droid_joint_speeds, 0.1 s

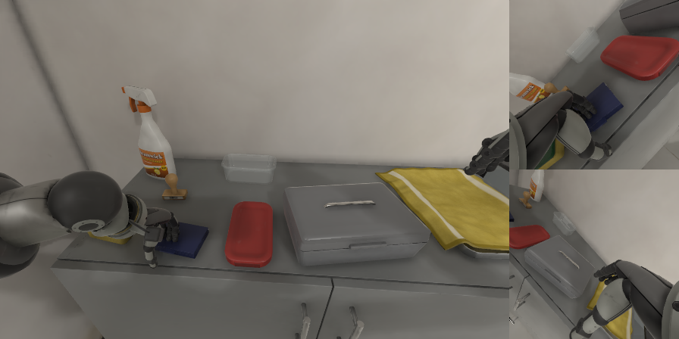R joints 99 69 -22 132 -97 103 -137, 567 -271 242, 0 0 -100, 99 15 0, 81, tips 12 -10 103, 18 88 105, 3 89 105, -11 90 103, -24 86 87. L joints 106 65 -75 130 55 -75 59, 621 203 32, -9 1 -100, -99 13 10, 54, tips 12 -6 104, 18 -72 105, 4 -72 105, -11 -73 102, -23 -75 92. Torso joints 108. Camera 345 6 394, 85 6 -53, 7 -100 0

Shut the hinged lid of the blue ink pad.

[-0.01, 0.01, 0.01, 0.01, 0.01, 0.00, 0.00, 0.00, 0.000, 0.000, 0.000, 0.000, 0.000, 0.000, 0.000, 0.000, 0.000, 0.000, 0.000, 0.000, 0.000, 0.000, 0.000, 0.13, 0.04, 0.13, 0.03, 0.23, -0.06, -0.13, 0.22, 0.000, 0.000, 0.000, 0.000, -0.013, 0.000, 0.000, -0.013, 0.001, 0.000, 0.000, 0.000, 0.000, 0.000, 0.000, 0.001]
